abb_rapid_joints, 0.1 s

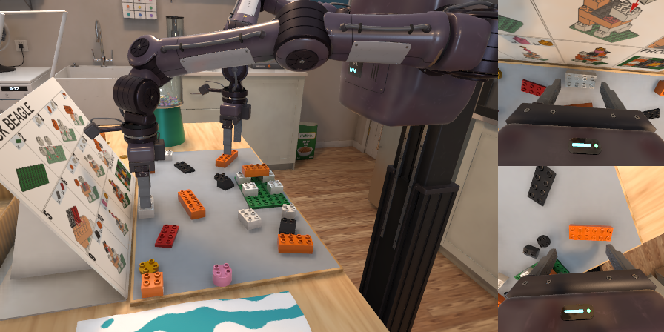R joints 116 42 -125 121 -65 7 13, 403 -176 76, 0 1 -100, -47 -88 -1, 96. L joints 92 -14 -133 25 -71 40 135, 640 31 54, 0 0 -100, 0 -100 0, 76. Torso joints 783. Base. Camera 614 698 410, -26 -87 -41, -96 27 5
T_ROB_R: MoveAbsJ [115.9,42.4,-125.3,121.4,-65.2,7.2,12.8], vmax, fine, tool0;
T_ROB_R: g_MoveTo 95.8;
T_ROB_L: MoveAbsJ [92.5,-14.2,-132.6,24.8,-70.9,39.6,134.8], vmax, fine, tool0;
T_ROB_L: g_MoveTo 76.5;
Set_torso [782.5];
Set_base [0.0,0.0,0.0];

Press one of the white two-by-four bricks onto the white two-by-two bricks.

T_ROB_R: MoveAbsJ [114.7,45.7,-127.2,119.7,-65.4,5.3,13.7], vmax, fine, tool0;
T_ROB_R: g_MoveTo 108.4;
T_ROB_L: MoveAbsJ [92.4,-14.3,-133.0,24.5,-70.7,40.0,134.9], vmax, fine, tool0;
Set_base [0.0,0.1,0.0];
